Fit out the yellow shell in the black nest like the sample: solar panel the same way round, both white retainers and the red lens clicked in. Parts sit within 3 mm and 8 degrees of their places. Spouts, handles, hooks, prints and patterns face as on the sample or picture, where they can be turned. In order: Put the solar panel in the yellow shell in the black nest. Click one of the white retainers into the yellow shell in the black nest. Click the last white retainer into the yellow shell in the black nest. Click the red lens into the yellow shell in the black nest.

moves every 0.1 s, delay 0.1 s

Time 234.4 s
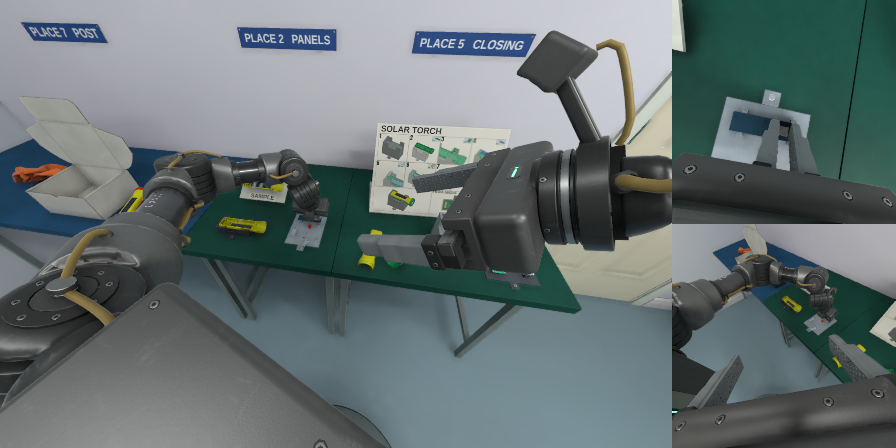C546 R516545295438557553562495578110e620515255 L482650403508589545598500482011e420574352

hold
hold
L500496500
L500488500
L495476499
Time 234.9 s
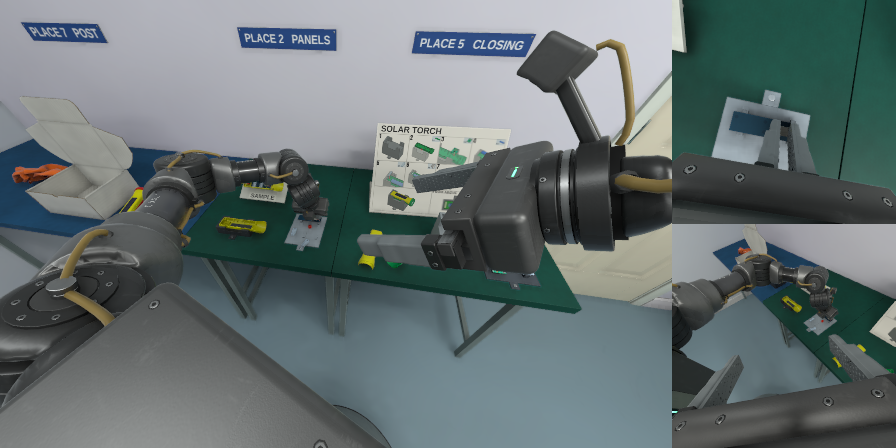C546 R516545295438557553562495578110e620515255 L482648403508589545598500482011e420573352

L487464497
L472465494
L456476491
L445490489
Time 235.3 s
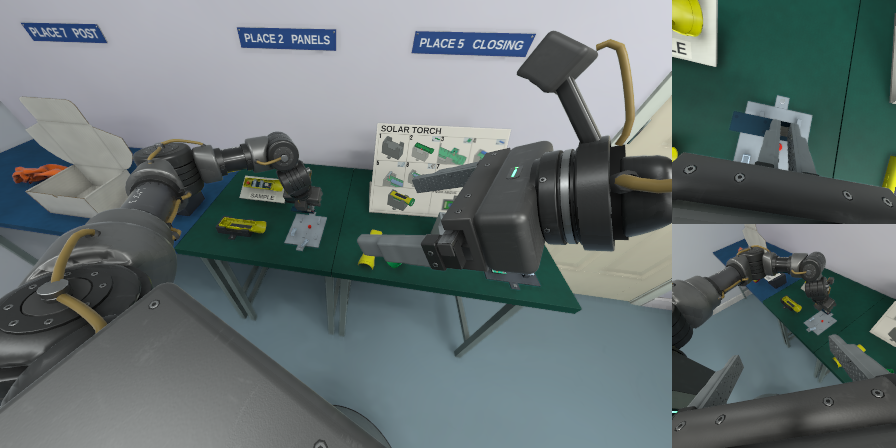C546 R516545295438557553562495578110e619515255 L472636401508589545598500482011e409566350

L442496489
L441498488
L442497488
L443497488
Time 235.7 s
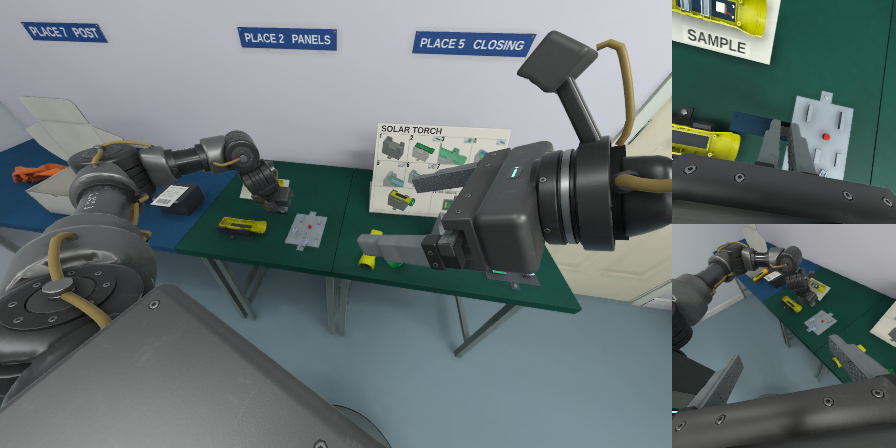C546 R516545295438557553562495578110e620515255 L449635397508589545598500482011e390563339

L442497489
L445501489
L450506490
L462512492
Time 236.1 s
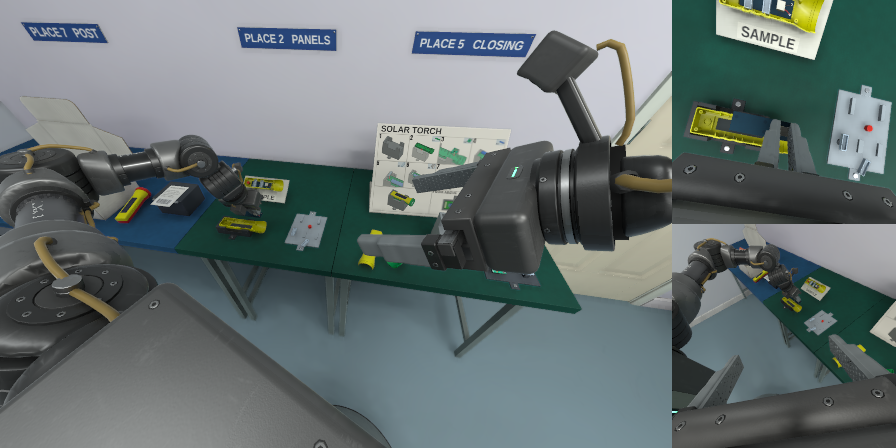C546 R516545295438557553562495578110e620515255 L428635393508589545598500482011e375558326

L477518495
L490518498
L497513500
L500507500
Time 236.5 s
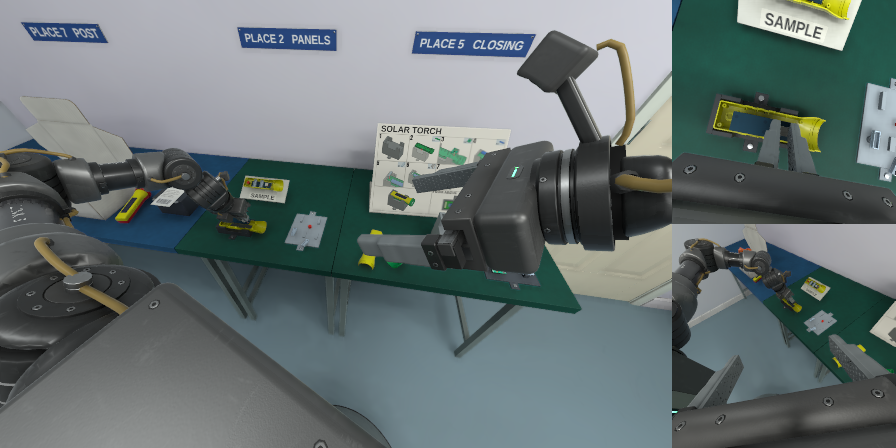C546 R516545295438557553562495578110e620515255 L421641391508589545598500482011e372557322

hold
hold
hold
hold
L500503502
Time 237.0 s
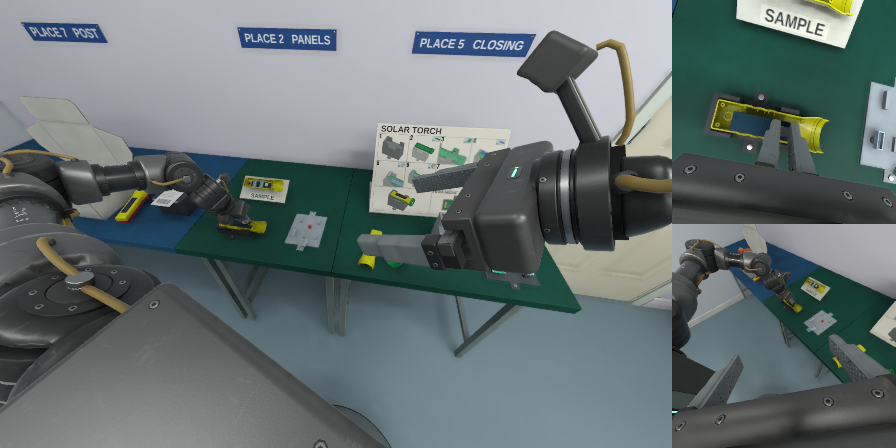C546 R516545295438557553562495578110e620515255 L421642391508589545598500482011e372557322

L500506503
L500508503
L501508501
L501508500
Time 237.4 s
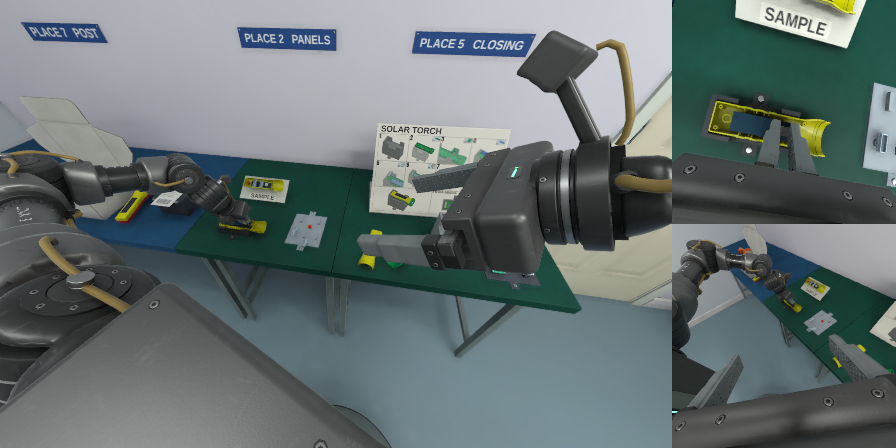C546 R516545295438557553562495578110e620515255 L421644392508589545598500482011e373558323

L501508500
L500507500
L500505499
L500503499
